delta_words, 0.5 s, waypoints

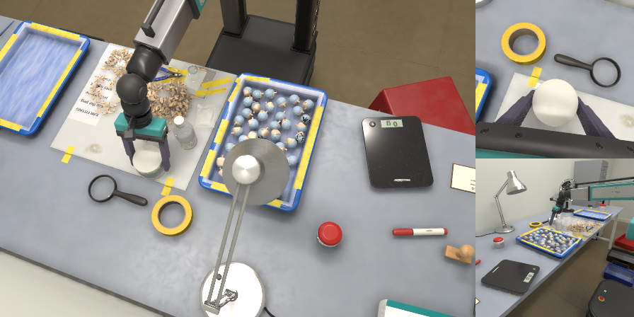R -337 1043 445, -7 94 -33, -98 0 20, 89. Camera 1078, -7 92 40, 100 8 0

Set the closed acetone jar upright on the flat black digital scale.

R right 1 up 2 close 10
